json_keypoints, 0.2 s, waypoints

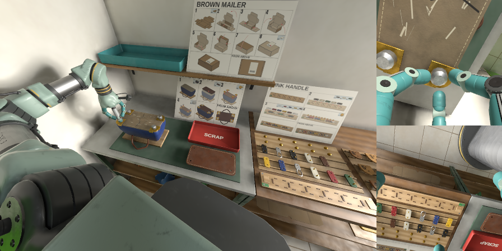R 330 -347 1117, 0 0 -100, 0 100 0, 142, tips 0 -82 147, 71 41 147, -71 41 147. L 328 601 968, 0 0 -100, -41 -91 0, 27, tips 0 22 145, 18 -11 145, -18 -11 145. Base. Camera 93 41 1415, 60 35 -72, 50 -86 0
{"right": {"points": [329.5, -347.1, 1237.2, 329.7, -428.3, 1117.3, 329.7, -266.2, 1117.1], "thumb": [0.0, -81.8, 146.7], "index": [70.7, 40.8, 146.7], "middle": [-70.7, 40.8, 146.7]}, "left": {"points": [328.3, 601.4, 1088.1, 318.5, 579.6, 968.1, 337.5, 622.4, 968.0], "thumb": [0.0, 22.3, 145.4], "index": [18.1, -10.7, 145.0], "middle": [-18.1, -10.6, 145.0]}, "base": [0.0, 0.0, 0.000]}

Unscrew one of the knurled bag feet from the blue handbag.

{"right": {"points": [329.8, -347.9, 1237.1, 329.7, -429.1, 1117.2, 329.7, -267.0, 1117.0]}, "left": {"points": [328.0, 602.6, 1073.3, 318.5, 580.6, 953.4, 337.4, 623.7, 953.2], "thumb": [0.0, 24.3, 146.4], "index": [21.1, -12.7, 146.0], "middle": [-21.1, -12.6, 146.0]}, "base": [-0.1, -0.5, 0.000]}
